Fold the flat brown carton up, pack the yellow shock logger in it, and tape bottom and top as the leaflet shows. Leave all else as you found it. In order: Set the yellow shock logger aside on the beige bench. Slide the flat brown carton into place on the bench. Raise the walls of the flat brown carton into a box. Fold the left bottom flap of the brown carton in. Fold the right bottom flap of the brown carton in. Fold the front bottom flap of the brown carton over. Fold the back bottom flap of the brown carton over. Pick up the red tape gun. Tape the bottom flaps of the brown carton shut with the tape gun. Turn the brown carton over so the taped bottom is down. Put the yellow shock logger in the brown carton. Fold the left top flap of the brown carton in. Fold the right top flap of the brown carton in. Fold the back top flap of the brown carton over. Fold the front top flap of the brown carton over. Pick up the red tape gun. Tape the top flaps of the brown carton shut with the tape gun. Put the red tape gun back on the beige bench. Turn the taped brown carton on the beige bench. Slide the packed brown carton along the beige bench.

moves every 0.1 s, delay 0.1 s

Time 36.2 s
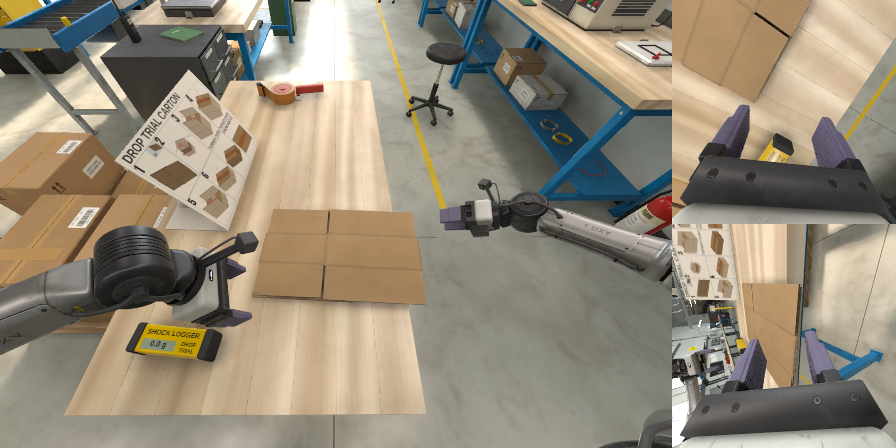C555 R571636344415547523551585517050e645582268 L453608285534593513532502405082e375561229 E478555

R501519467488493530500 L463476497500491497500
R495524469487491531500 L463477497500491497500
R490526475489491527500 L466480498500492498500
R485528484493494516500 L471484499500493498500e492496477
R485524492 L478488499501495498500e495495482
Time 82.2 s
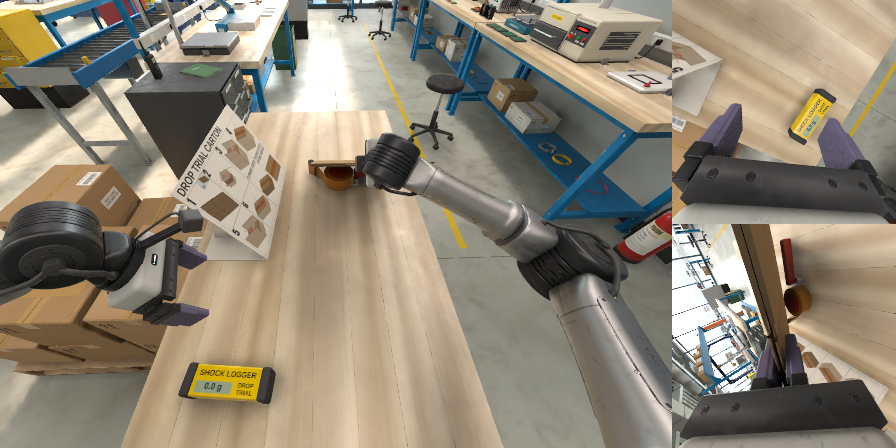C550 R520589369497561580502580440009e592586298 L441596294540591515534500406094e364559230 E488550

R509499476495500499500
R508500481e510494497
R506501486e507495498
R503501492
hold
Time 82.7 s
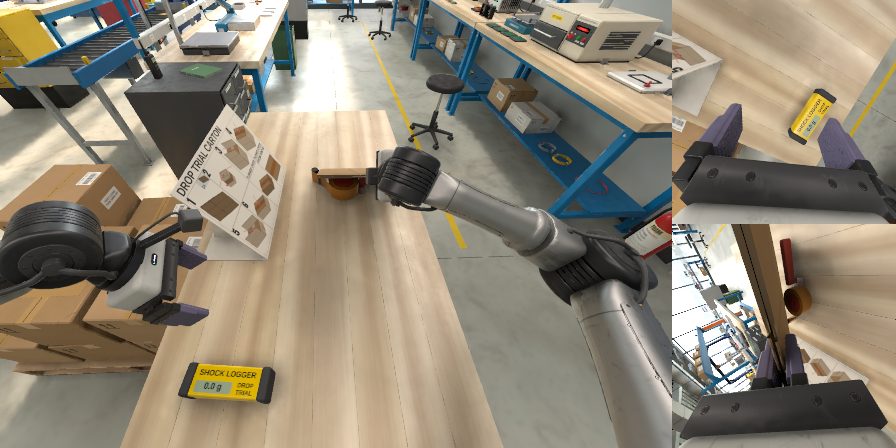C550 R524588358497562579501579438009e599586295 L441596294540591515534500406094e364559230 E488550

hold
R502501495495500499500
R505500489
R508500482
R510499478495500498500
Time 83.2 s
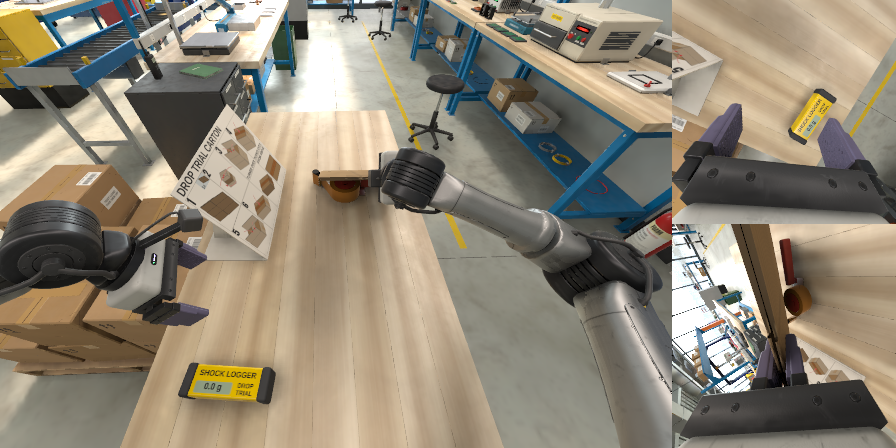C550 R525588355497562578501578438009e600586295 L441595294540591515534500406094e364559230 E488550

R510499476
R511499476495500499500
R511499477495500499500
R510498477
R510499476495500499500e510494495
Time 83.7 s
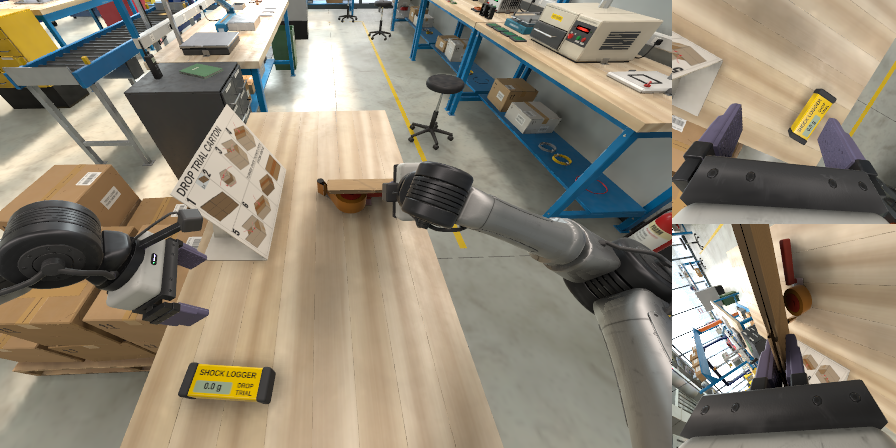C550 R531586343497564577502577436009e607586291 L441595294540591515534500406094e364559230 E488550

R510499476495500499500
R511498477
R510498478495501499500
R508499481
R506500487497500499500
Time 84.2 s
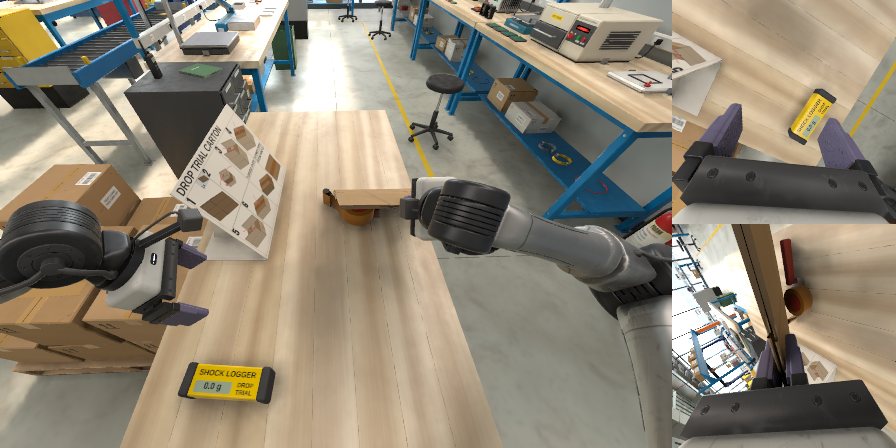C550 R535585332497565576502576435009e613584288 L441595294540591515534500406094e364559230 E488550

R503499497503500499500
R500496506510500499500
R499494511515500500500
R499493511517500501500
R500496506511500500500
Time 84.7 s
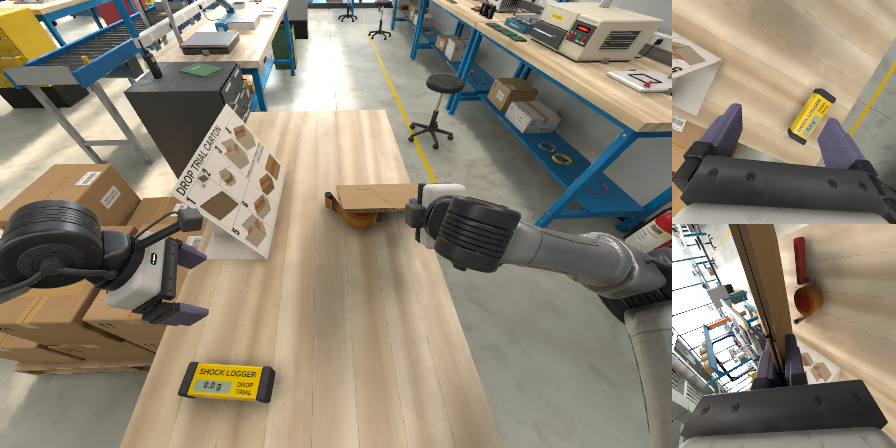C550 R537583330498556583502583444008e615585286 L441595294540591515534500406094e364558230 E488550

hold
hold
hold
R499499500502495501500e509496494
R499499500502488501500
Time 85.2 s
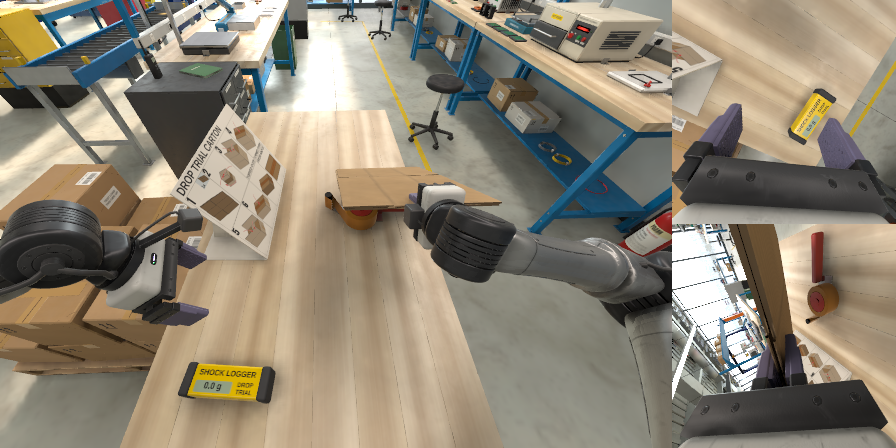C550 R537582332498548588502588452008e616586286 L441595294540591515534500406094e364558230 E488550

R499500499501482500500
R499501499501479499500
R499501499501478500500
R500501499501478500500
R501502499501479500500
